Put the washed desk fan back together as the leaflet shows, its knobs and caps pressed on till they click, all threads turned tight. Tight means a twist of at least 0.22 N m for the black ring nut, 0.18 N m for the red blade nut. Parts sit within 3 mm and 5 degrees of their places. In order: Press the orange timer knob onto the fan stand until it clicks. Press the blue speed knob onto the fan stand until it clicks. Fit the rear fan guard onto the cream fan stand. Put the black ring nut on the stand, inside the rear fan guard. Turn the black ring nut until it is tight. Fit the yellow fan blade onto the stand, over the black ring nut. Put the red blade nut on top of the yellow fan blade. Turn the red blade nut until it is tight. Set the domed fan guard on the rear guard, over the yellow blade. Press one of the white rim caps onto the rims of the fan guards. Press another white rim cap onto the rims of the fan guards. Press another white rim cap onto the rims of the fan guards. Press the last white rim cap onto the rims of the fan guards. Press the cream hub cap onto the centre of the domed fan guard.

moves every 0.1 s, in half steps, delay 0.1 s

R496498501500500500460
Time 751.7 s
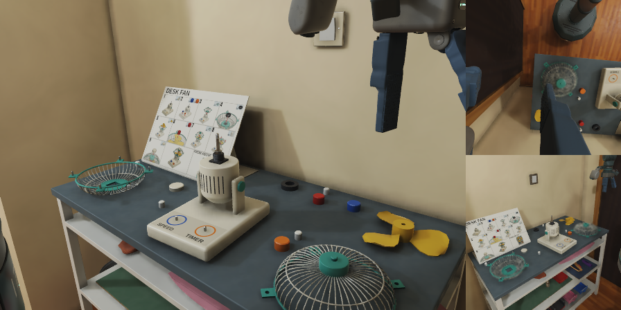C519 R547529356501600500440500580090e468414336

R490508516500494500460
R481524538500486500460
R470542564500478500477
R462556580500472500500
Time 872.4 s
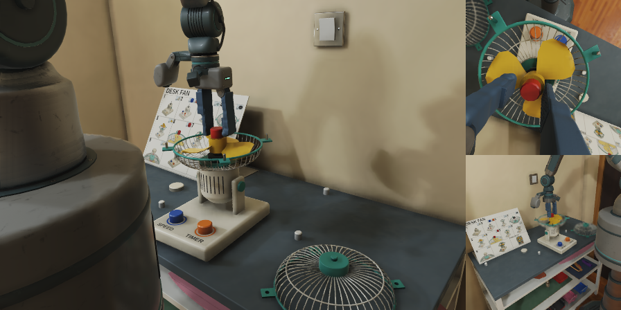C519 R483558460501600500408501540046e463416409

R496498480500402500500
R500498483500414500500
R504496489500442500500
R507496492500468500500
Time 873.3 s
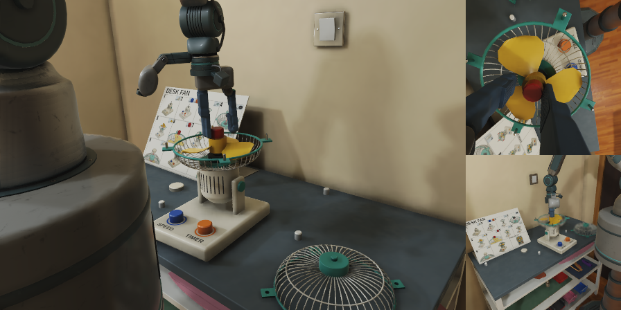C519 R484558456501600501404501473046e463415408

R499496497500500500460
R499496497500500500460
R499498497500500500460
R499498496500500500460
R498498495500500500469
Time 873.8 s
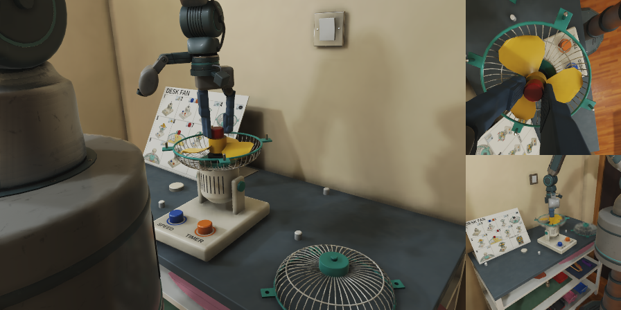C519 R484558456501600500404501473031e463415408

hold
R497498497500508500500
R497498501500546500500
R499498508500588500500
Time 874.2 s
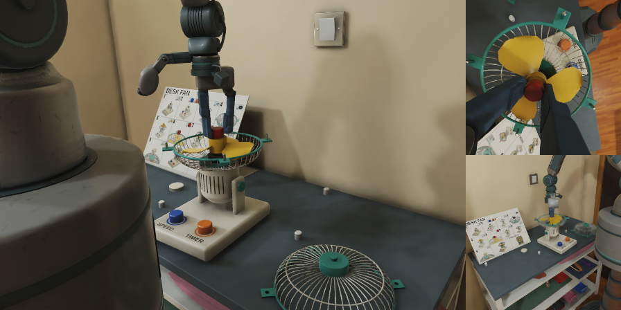C519 R484558457501600500401501487030e463415408

R501498509500608500500
R503498510501612498500
R506498508501610498500
R508498507501610498500
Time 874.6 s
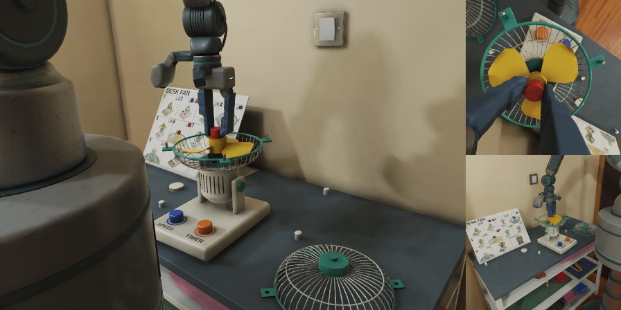C519 R485558460500600500423501564030e464416410

R509498503499610497500
R512498502499610497500
R513498498499610497500
R512498496498606499500
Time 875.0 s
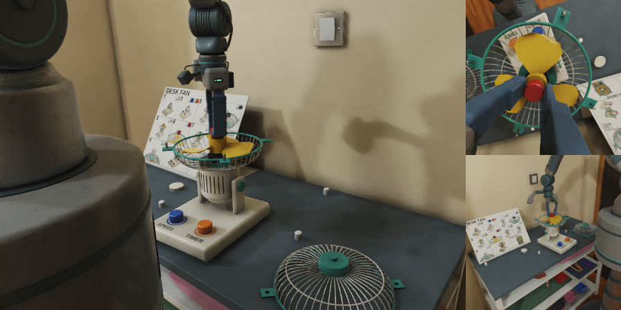C519 R488558461500600500496500600030e466417410

R508498494496586499500
R506498494496566499500
R505498493498556499500
R505498493498552499500
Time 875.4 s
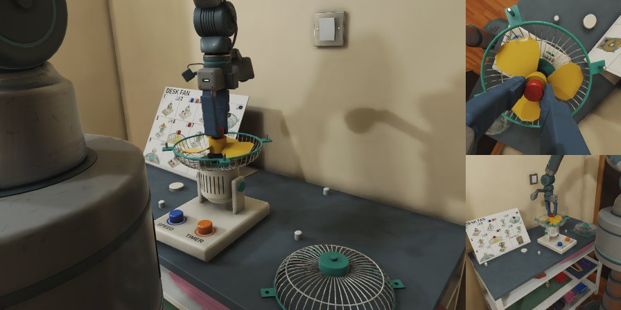C519 R490558461499600499548501588031e467417410

R499498496498534499500
hold
hold
R498498499500504500534
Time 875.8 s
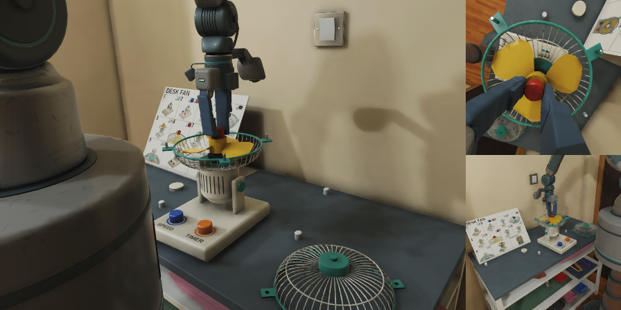C519 R491558460500600499560501580030e467417410

R498498499500502500500
hold
hold
R499498496
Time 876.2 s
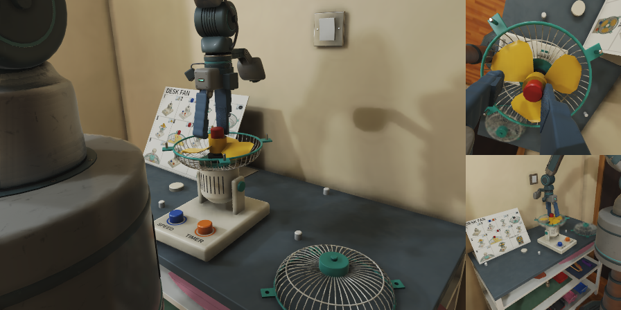C519 R490558461500600499561501580064e467418410

R499498496
R499494496
R501474498
R503454497
R515456480500496500500
R532474458500492500500
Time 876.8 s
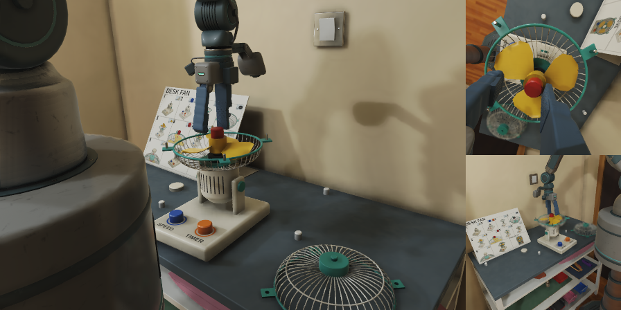C519 R491552460500600499560501580064e466414405

R556496435500486500500
R573512417500482500500
R578526409500478500500
R578536409500474500500
